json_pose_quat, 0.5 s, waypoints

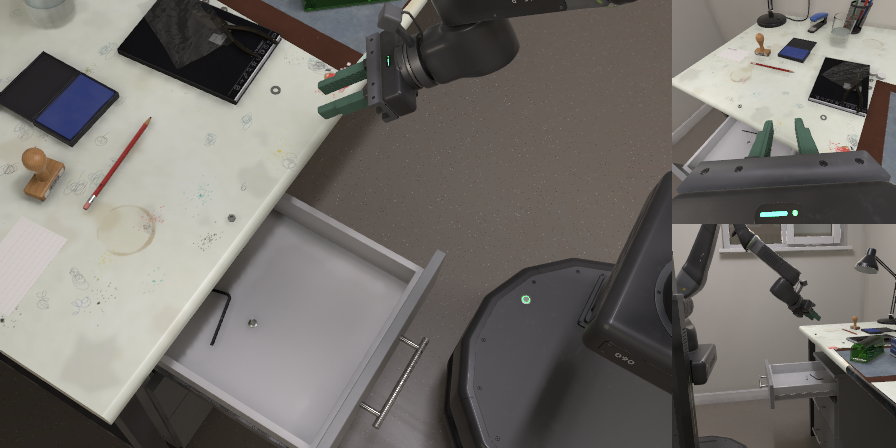R 112 -580 375, 41 -70 -58, -85 -52 2, 30. Camera 692 -268 1243, -43 -21 -88, -51 86 5
{"arm": {"position": [0.112, -0.580, 0.375], "rotation": [0.231, 0.778, -0.431, 0.394], "gripper": 0.030}}

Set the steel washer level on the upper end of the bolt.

{"arm": {"position": [0.054, -0.659, 0.297], "rotation": [0.258, 0.733, -0.506, 0.373]}}
